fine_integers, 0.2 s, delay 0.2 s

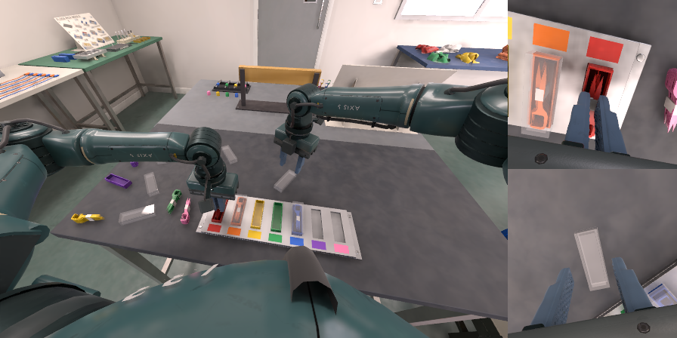R 524 -3 72, -1 0 -100, -45 -89 0, 44. L 355 173 37, 0 0 -100, -5 100 0, 8. Base. Head 13 46. Camera 108 18 469, 68 16 -72, 22 -97 0
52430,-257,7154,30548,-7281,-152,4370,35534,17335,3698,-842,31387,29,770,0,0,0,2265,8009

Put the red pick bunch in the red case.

52429,-259,7156,30548,-7282,-153,4370,35575,17340,3524,-846,31466,0,1770,21,26,0,2267,8008
